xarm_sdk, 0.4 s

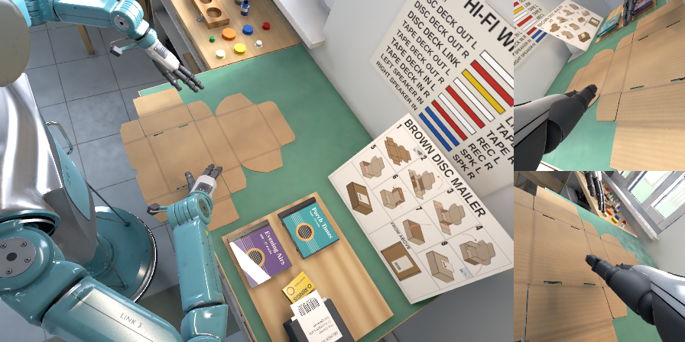R 411 -155 833, 0 0 -100, 72 69 0, 40, tips 73 89 82, 26 142 99, 4 147 108. L 476 254 834, 0 0 -100, -70 72 0, 29, tips 55 -104 74, 27 -143 97, 4 -153 102. Base. Camera 289 -439 1660, 32 32 -89, 87 -47 14
right.set_servo_cartesian([410.9, -155.0, 832.9, 179.8, 0.1, 133.8])
right.set_gripper_position(358)
right.move_thumb(73.1, 89.1, 82.1)
right.move_index(26.1, 141.9, 99.1)
right.move_middle(3.9, 147.0, 108.2)
left.set_servo_cartesian([476.3, 253.9, 834.1, -179.9, 0.1, -135.9])
left.set_gripper_position(259)
left.move_thumb(55.3, -104.0, 74.1)
left.move_index(26.8, -143.3, 96.6)
left.move_middle(3.9, -153.2, 102.1)
base.move(0.0, 0.0, 0.0)

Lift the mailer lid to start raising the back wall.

right.set_servo_cartesian([403.9, -151.0, 828.9, 178.7, -0.2, 136.9])
right.set_gripper_position(262)
right.move_thumb(55.4, 103.3, 75.0)
right.move_index(26.2, 143.9, 97.2)
right.move_middle(3.9, 153.0, 102.2)
left.set_servo_cartesian([486.1, 257.1, 829.1, -178.5, -0.2, -139.0])
left.set_gripper_position(262)
left.move_thumb(55.2, -104.1, 74.0)
left.move_index(26.9, -143.3, 96.5)
left.move_middle(3.9, -153.3, 101.9)
